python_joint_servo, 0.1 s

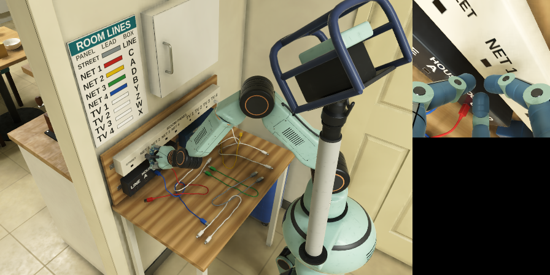R joints -29 34 108 58 -38 28, 621 207 214, 85 -10 -52, 13 -91 40, 11, tips 0 -15 146, 10 6 146, -12 6 146. Torso joints 301. Base. Camera -186 913 1200, 46 -61 -64, -80 -60 -1
arm.servo_j([-0.503, 0.592, 1.892, 1.010, -0.665, 0.493])
arm.gripper.move(0.011)
arm.move_thumb(0.000, -0.015, 0.146)
arm.move_index(0.010, 0.006, 0.146)
arm.move_middle(-0.012, 0.006, 0.146)
torso.move(0.301)
base.move(0.000, 0.000, 0.000)

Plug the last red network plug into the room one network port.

arm.gripper.move(0.027)
arm.move_thumb(0.000, -0.022, 0.146)
arm.move_index(0.018, 0.011, 0.147)
arm.move_middle(-0.019, 0.010, 0.147)
